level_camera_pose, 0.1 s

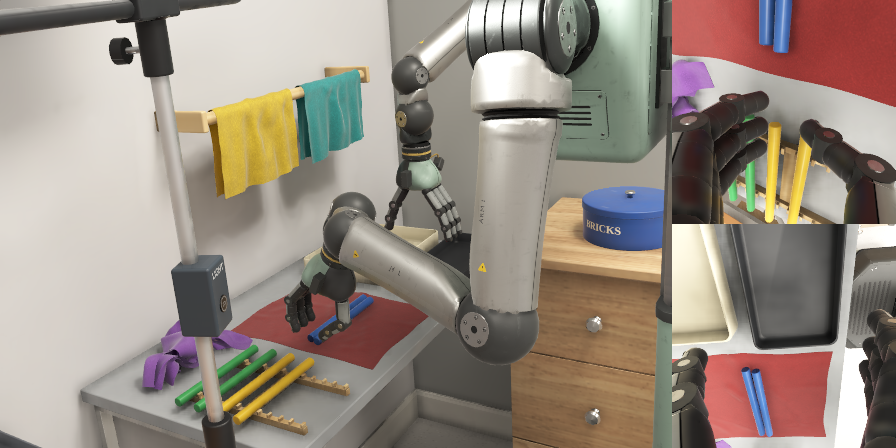R 130 496 1471, -1 100 0, 83 1 -55, 126, tips 0 -75 145, 23 74 147, 0 74 147, -23 74 147. L -91 560 1175, -36 90 24, 76 43 -49, 26, tips 0 22 145, 23 -21 147, 0 -21 147, -23 -21 147. Base. Camera 1393, -3 31 95, 100 9 0
R533624618499600500583501445126t500500500i500500500m500500500r500500500 L477640544464590524576543451026t500500500i500500500m500500500r500500500 B500500500

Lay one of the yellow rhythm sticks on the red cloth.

L472640534467592522577540450026t500499500
